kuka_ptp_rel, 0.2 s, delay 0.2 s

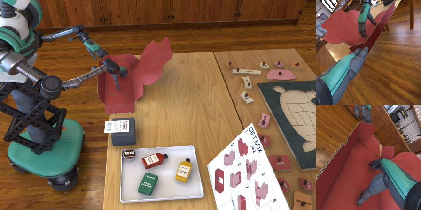R joints 63 29 -65 77 83 -56 -51, 564 -29 814, 15 2 -99, 13 99 4, 96, tips 14 -17 120, 21 106 124, 4 107 125, -13 107 121, -28 103 103. L joints -10 26 6 130 45 -73 -18, 391 205 816, 2 -10 -100, -83 55 -7, 29, tips 55 -104 74, 27 -143 97, 4 -152 104, -18 -144 98, -40 -123 86. Torso joints 246. Base. Camera 715 -1466 1892, 4 75 -66, 100 -6 -1

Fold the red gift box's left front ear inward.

R: PTP_REL {A1 -0.08, A2 0.00, A3 -0.04, A4 0.03, A5 -0.06, A6 0.07, A7 0.03}
L: PTP_REL {A1 9.87, A2 2.15, A3 -5.20, A4 -8.97, A5 6.10, A6 -4.62, A7 -10.95}
L: GRIP(29.6)
L: SET_middle({middle_x -0.4, middle_y -0.9, middle_z -1.5})
